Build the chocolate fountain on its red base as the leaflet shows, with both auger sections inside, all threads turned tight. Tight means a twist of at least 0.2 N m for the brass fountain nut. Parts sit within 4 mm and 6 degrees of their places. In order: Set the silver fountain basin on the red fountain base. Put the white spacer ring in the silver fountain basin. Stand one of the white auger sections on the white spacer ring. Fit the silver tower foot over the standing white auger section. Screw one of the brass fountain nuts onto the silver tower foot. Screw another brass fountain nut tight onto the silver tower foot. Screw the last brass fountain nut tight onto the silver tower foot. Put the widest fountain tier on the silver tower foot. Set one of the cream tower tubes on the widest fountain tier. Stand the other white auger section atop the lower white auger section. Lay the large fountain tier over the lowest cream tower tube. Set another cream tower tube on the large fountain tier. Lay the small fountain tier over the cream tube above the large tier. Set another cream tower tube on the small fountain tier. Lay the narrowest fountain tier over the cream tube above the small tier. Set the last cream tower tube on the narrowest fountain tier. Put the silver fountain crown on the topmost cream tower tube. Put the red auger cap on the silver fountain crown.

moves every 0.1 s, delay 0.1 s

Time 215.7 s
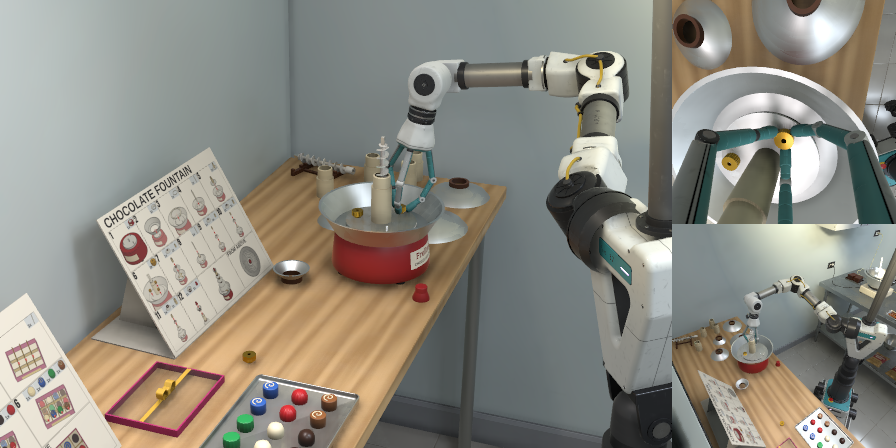C525 R542741792482598495571509431023t500484698i516509699m485512699e641662770

R499499502500427500500e474529515
R498499502500422500500
R498499500500426500500
R498499500500439500500t500497501i502502501m498499500
R500498499500472500500t500504499i493497498m507493498
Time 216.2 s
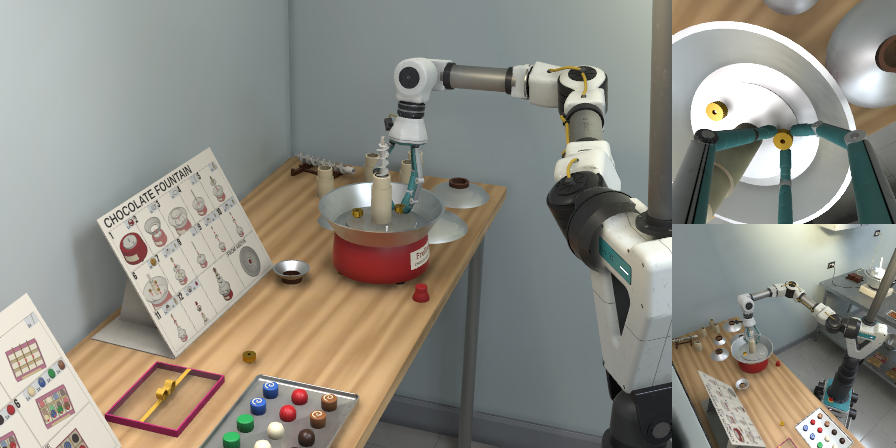C525 R542742793494598482598509517024t500483698i515508698m483512699e632671775

R502498498500508500500t500512496i483491494m517488494e501502500
R504498498500542500500t500519494i476486490m525485490
R504498497500564501500t500513496i482491493m519488492
R504498496500576501500t500508497i487497496m512491495e527482490
R504498496500579501500t500506498i488498496m510491496e524478488
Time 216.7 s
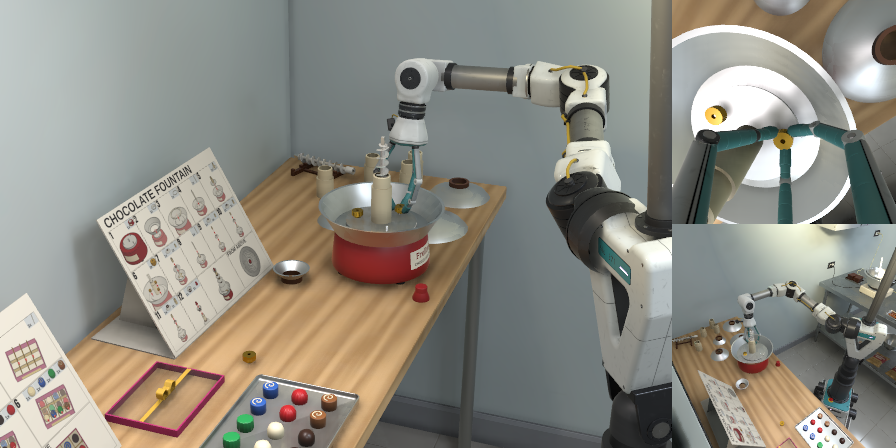C525 R542742793489598486598509484018t500486698i513505698m486510698e635669774

R503498495500574501500t500505499i489498497m508491497e517477489
R501498496499561501500t500504499i492498498m506493498
R500498497499528501500t500501499i497499499m503498499
R499498499499492500500t500500499i500499500m500501500
R499498501500458500500t500499500i501500500m499501500
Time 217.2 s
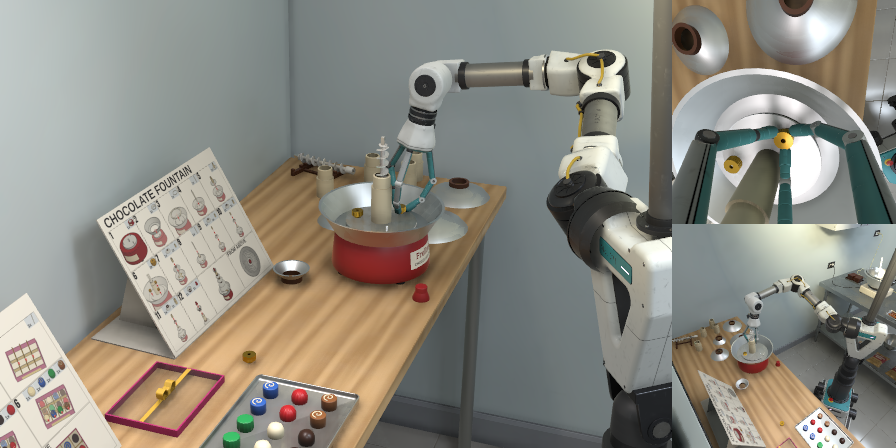C525 R542741792481598498559510420020t500484698i514506698m485511699e642660769

R499499502500436500500
R499499502500425500500e474530515
R498499502500421500500
R497499501500426500500i499499499
R498499500500439500500t500499502i500502501m500497501
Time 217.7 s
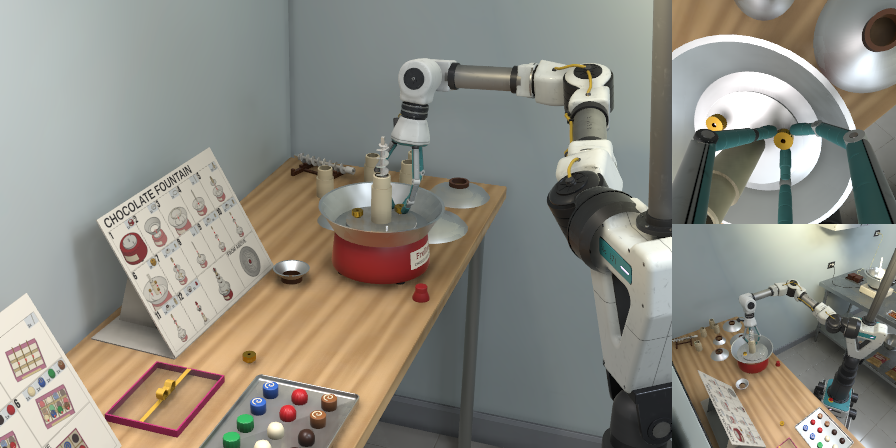C525 R542741793489598485599509491023t500483698i515506699m484512699e636668773

R500498499500472500500t500501500i495500499m504496499
R502498498500508500500t500509497i487494496m514491495e501502500
R504498498501542500500t500508497m513492495
R505498497501564500500t500504499i492496498m509495497
R505497496500575501500t500505499i491498498m509494497e527482490
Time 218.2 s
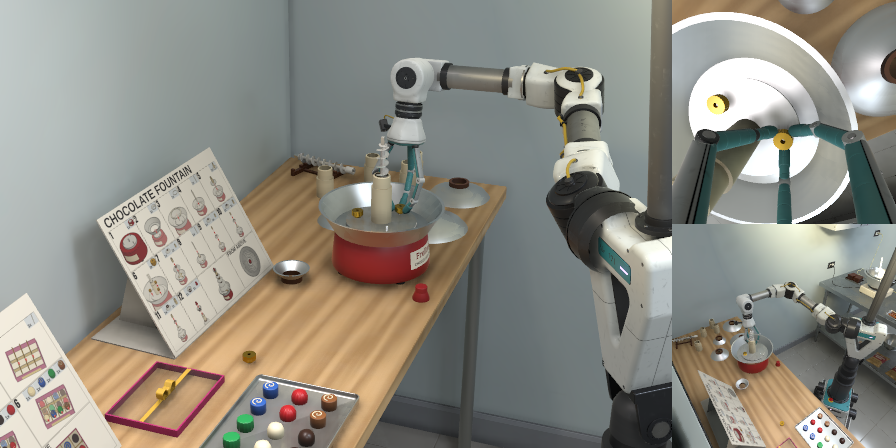C525 R542742793492598484600509503019t500484698i513505698m485510699e632670774

R503498495500579501500i490500497m509491496e524479488
R502498495499574501500t500504499i490501497m507491497
R501498495499561501500t500502499i493501498m504493498
R500498497499528501500t500501500i498500500m502498500
R500498499500492500500t500499500i500499500m500501500
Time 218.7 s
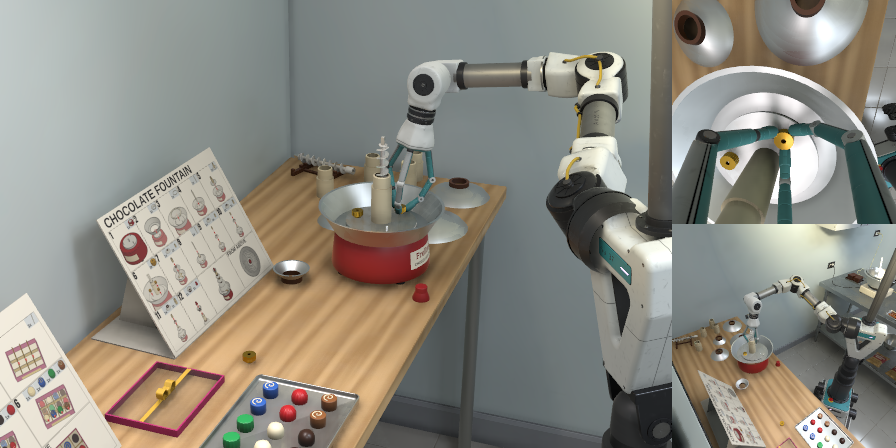C525 R542742792482598498561509422020t500485698i514505699m485510699e642661770

R499498501500458500500t500499500i501500500m499502500
R499499502500436500500t500498500i501501500m498502500e481529515
R499499502500425500500
R498499502500421500500
R498499501500426500500m501499500
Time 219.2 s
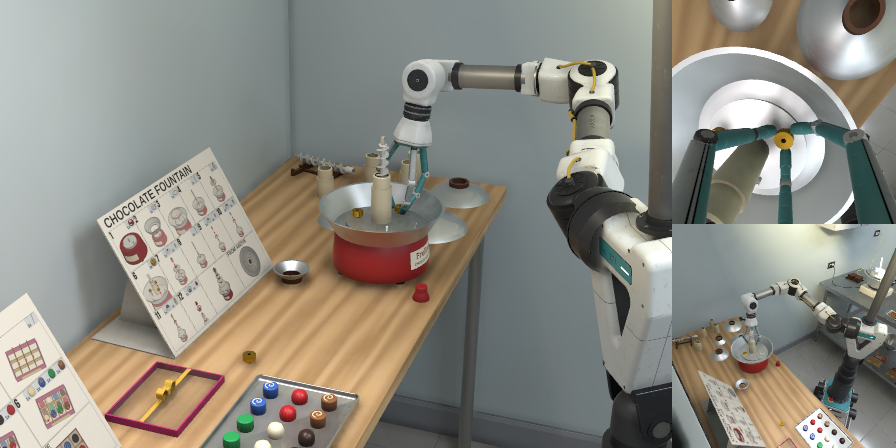C525 R542741793488598486598509480025t500482699i516506699m483513699e636668773

R498499500500439500500t500500501i499502500m501497500e471519509
R500498499500472500500t500501500i496501499m502496499
R502498498500508500500t500508498i486495496m511492496
R504498498500542500500t500514495i479489492m519488492
R504498497500564500500t500509497i486493495m514491495e524486492
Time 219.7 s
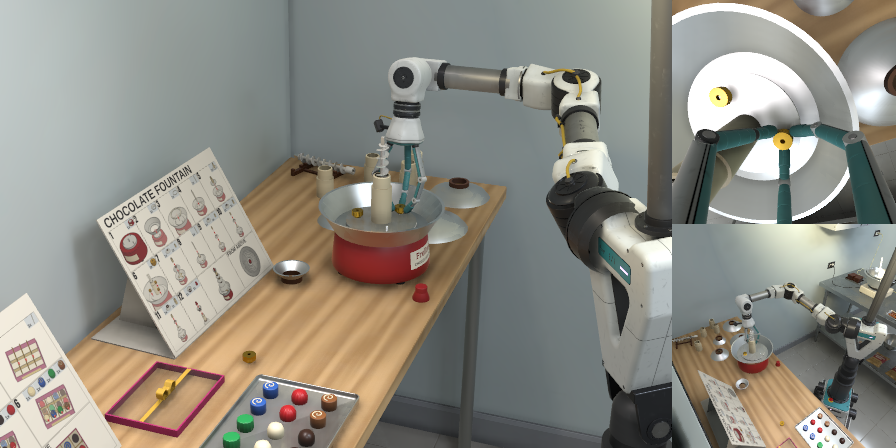C525 R542742793494598483598509518020t500484699i513507699m484510699e631671775

R504498496500575501500t500507497i489495496m511492496e526482490
R503498495500578501500t500506498i491495497m509493497e523479489
R502498496500567501500t500505499m508492497
R501498496499552501500
R500498497499532501500t500507498i489494496m509492497
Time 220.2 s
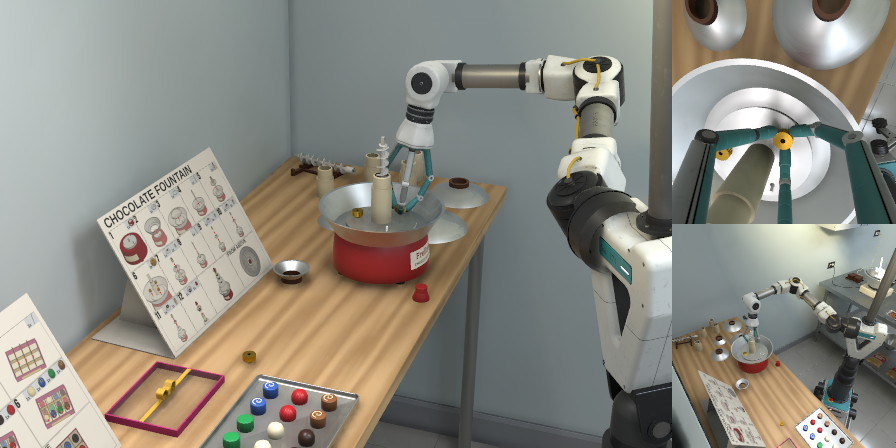C525 R542742792483598495574509433020t500484698i513507699m485510699e641664771

Ri488494495m509491496
R499498499500507500500i487494495
hold
Ri488495496
hold
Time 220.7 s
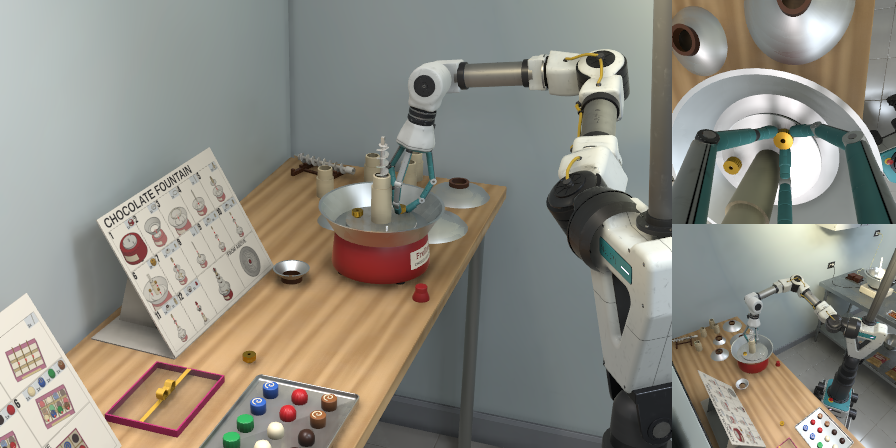C525 R542742792482598498558509419020t500484698i513507699m485510699e642660769

R500498499500498501500t500505498i491496497m506493497
R499498500500490500500t500502499i497498499m502498499
R499498500500479500500t500499500i501500500m499500500
R499498501500459500500t500498500i501500500m499501500
R499498502500440500500i501500500e482527513
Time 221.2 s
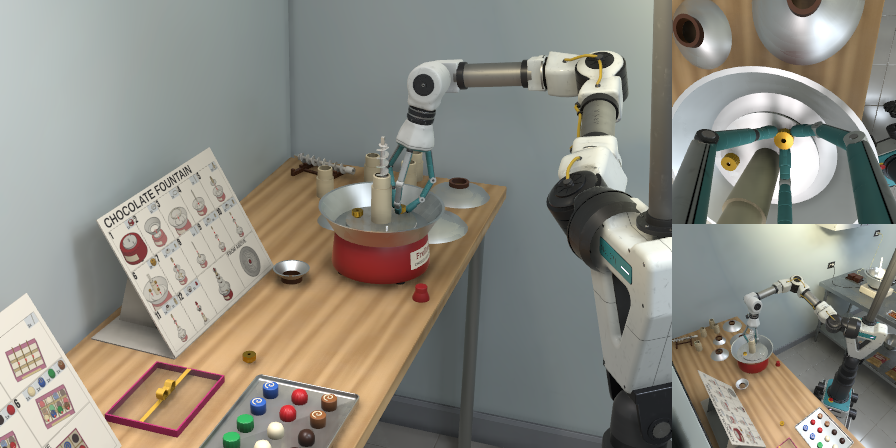C525 R542741792483598495572509431023t500483698i515509699m484511699e641662770

R499499502500427500500
R497499501500422500500
R497499500500427500500m501499500
R498498500500439500500t500499502m498499501
R500498499500472500500t500500501i497498499m502497499e485511505
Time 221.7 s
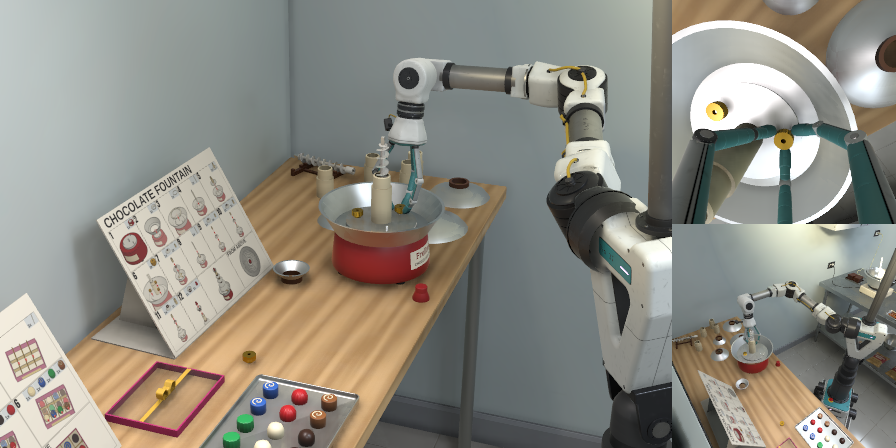C525 R542742793493598484599509509025t500482698i516509699m483511699e634669774

R502498499500508500500t500507498i488494496m511493496
R504498498500542500500t500516494i479488492m521488492
R505498497500564500500t500515495i478488492m522487492
R504498496500575500500t500509497i484494495m515490495e526480489
R503498495500579501500t500508498i485496495m513490495e523478488
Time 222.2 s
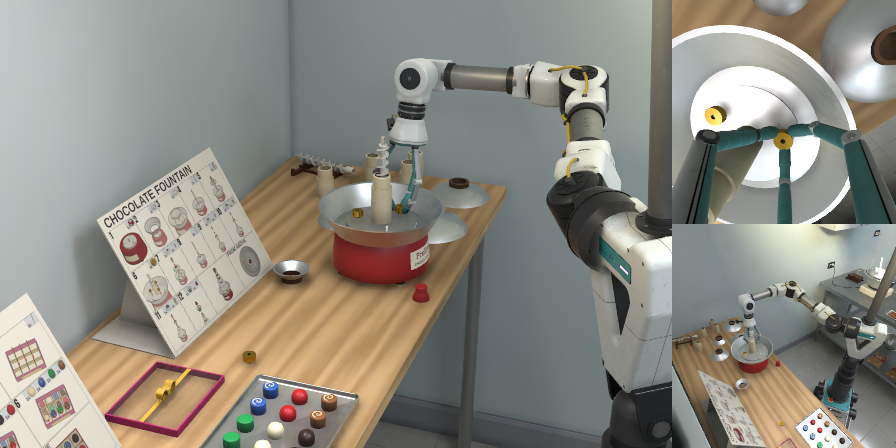C525 R542742793489598486598509484018t500486698i513504698m486510698e635669774

R502498495500574501500t500505499i488498497m509491497e516478489
R501498495500561501500t500502499i493500498m505495498
R500498497499528501500t500501499i497500499m502498499
R499498499499492500500t500500499i500499500m500501500
R499499501500458500500t500499500i501500500m499501500
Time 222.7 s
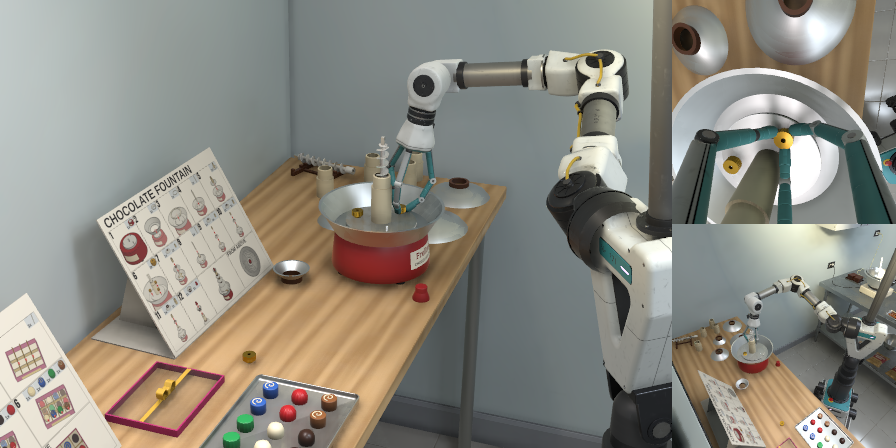C525 R542741792482598498559509420020t500484698i515505699m485510699e642660769

R499499502500436500500m499501500
R499499502500425500500e475530515
R498499502500421500500
R498499501500426500500i499499499
R498499500500439500500t500499502i499503501m500498501
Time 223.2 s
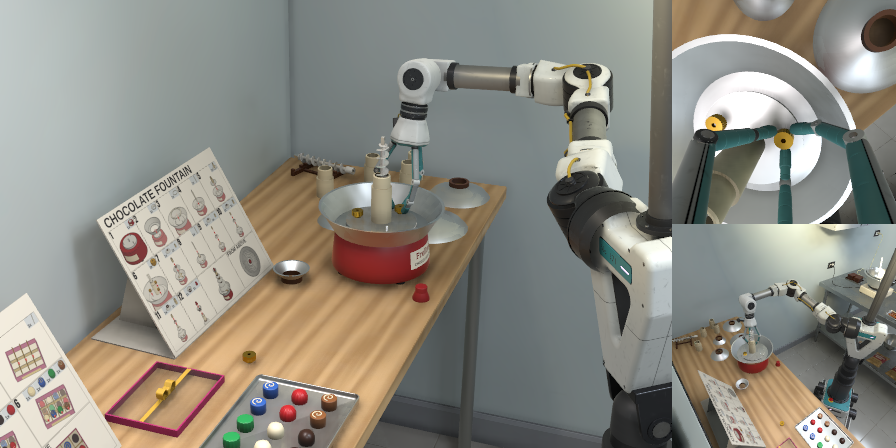C525 R542742793490598486599509491023t500483698i516506699m484512699e636668773

R500498499500472500500t500501500i494500499m503496499
R502498498500508500500t500509497i486494495m513491495e501502500
R504498498500542500500t500511495i483491493m517490493
R504498497500564500500t500506498i489494496m512493496
R504497496500575501500i488496496e525482490
